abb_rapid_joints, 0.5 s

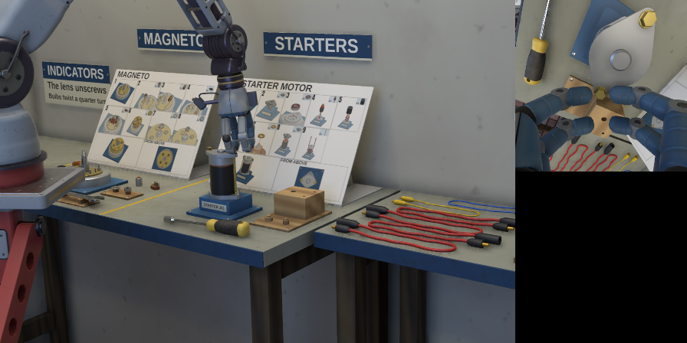R joints 40 41 105 -10 30 -32, 610 -381 150, 0 -11 -99, 100 1 0, 16, tips 19 -16 130, 18 16 131, -18 16 130, -18 -16 130. Torso joints 555. Base. Camera -1269 -724 573, 96 16 -24, 15 -99 -4
MoveAbsJ [40.0,40.9,105.5,-9.6,29.8,-32.2], vmax, fine, tool0;
g_MoveTo 16.2;
Set_thumb [18.7,-15.7,130.3];
Set_index [18.4,16.4,130.7];
Set_middle [-18.4,15.9,130.3];
Set_ring [-18.4,-15.7,130.2];
Set_torso [555.0];
Set_base [0.0,0.0,0.0];

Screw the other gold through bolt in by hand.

MoveAbsJ [41.0,40.7,105.8,2.9,27.4,-104.7], vmax, fine, tool0;
g_MoveTo 16.1;
Set_thumb [18.7,-15.6,130.2];
Set_index [18.4,16.6,131.3];
Set_middle [-18.4,16.1,130.4];
Set_ring [-18.4,-16.0,130.3];
Set_base [-0.1,-0.1,0.0];
